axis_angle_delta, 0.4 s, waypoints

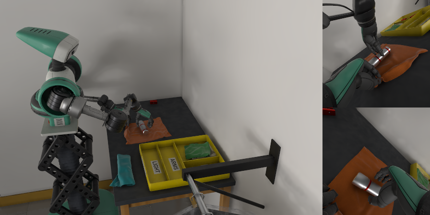R 456 76 47, -14 -1 -99, 98 12 -14, 54, tips 15 12 124, 21 81 126, 4 82 125, -13 82 122, -28 84 109. L 354 143 27, 22 -21 -95, -94 23 -27, 0, tips 15 -42 125, 21 -55 126, 3 -49 126, -13 -47 121, -28 -49 109. Base. Camera 246 -1619 1069, 17 87 -47, 98 -20 -3

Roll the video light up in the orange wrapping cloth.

right position: -0.3 -0.5 1.9; rotation: 0.48 -0.53 0.70 0.7; gripper: 4.6; thumb: 0.0 0.5 0.0; index: 0.0 -0.5 0.0; middle: 0.0 -0.5 0.0; ring: 0.0 -0.5 0.0; little: 0.0 -0.5 0.0
left position: 0.0 0.0 0.0; gripper: 0.0; thumb: 0.2 -2.2 -0.9; index: -0.1 1.2 -0.5; middle: 0.1 0.8 -0.4; ring: 0.0 0.0 0.0; little: 0.0 0.0 0.0
base: 0.0 0.0 0.0
